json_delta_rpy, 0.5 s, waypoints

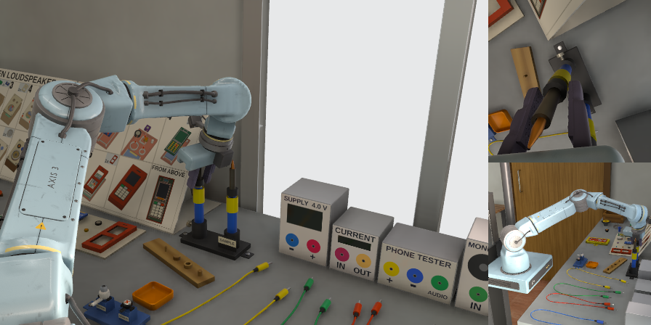R 676 225 147, 8 34 -94, 97 -23 0, 31. Camera -170 -381 568, 80 48 -35, 52 -85 2

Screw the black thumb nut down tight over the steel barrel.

{"arm": {"position": {"x": 0.3, "y": 13.4, "z": 1.3}, "rotation": {"roll": 0.0, "pitch": -0.3, "yaw": 58.6}}}
